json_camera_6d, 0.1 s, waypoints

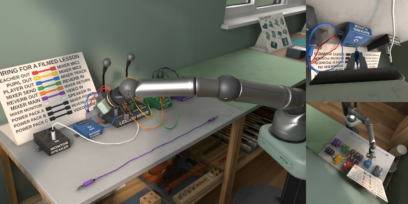R -257 52 1250, -76 46 46, -28 41 -87, 13. Base. Camera 687, 3 -90 -43
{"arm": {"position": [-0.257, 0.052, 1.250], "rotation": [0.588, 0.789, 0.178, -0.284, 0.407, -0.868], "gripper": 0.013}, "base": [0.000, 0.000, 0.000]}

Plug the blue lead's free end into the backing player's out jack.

{"arm": {"position": [-0.257, 0.059, 1.253], "rotation": [0.588, 0.789, 0.178, -0.284, 0.407, -0.868], "gripper": 0.000}, "base": [0.000, 0.000, 0.000]}
